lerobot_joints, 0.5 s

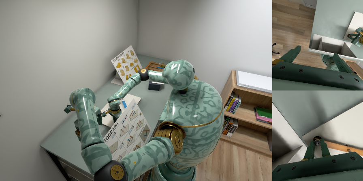R joints 100 0 -108 76 -110 85 -23, 493 45 49, 0 0 -100, 96 -29 0, 21. L joints 153 63 -117 108 164 -130 89, 417 343 345, 0 0 -100, 0 -100 0, 110. Torso joints 275. Base. Camera 54 640 937, 33 -70 -63, -90 -43 1
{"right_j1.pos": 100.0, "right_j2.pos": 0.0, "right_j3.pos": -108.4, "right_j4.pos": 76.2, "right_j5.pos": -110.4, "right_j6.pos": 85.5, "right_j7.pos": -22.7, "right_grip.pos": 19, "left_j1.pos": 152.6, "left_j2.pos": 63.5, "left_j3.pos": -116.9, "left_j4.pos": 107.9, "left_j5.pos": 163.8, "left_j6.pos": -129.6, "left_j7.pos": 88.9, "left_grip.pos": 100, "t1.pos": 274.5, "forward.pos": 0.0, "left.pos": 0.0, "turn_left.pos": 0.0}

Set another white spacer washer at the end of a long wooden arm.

{"right_j1.pos": 100.0, "right_j2.pos": 0.0, "right_j3.pos": -108.4, "right_j4.pos": 76.1, "right_j5.pos": -110.4, "right_j6.pos": 85.5, "right_j7.pos": -22.7, "right_grip.pos": 28, "left_j1.pos": 152.5, "left_j2.pos": 63.5, "left_j3.pos": -116.9, "left_j4.pos": 107.8, "left_j5.pos": 163.8, "left_j6.pos": -129.6, "left_j7.pos": 88.9, "left_grip.pos": 100, "t1.pos": 274.5, "forward.pos": 0.0, "left.pos": -0.1, "turn_left.pos": 0.0}
